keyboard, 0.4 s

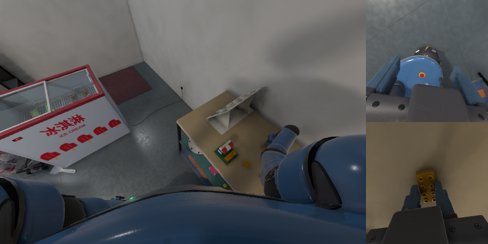R 627 849 343, 0 100 0, 87 0 -49, 30. L -460 1080 -31, 0 100 0, 6 0 100, 94. Base. Camera 1732, 0 84 54, 100 0 0

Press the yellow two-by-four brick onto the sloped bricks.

R> f3 x16
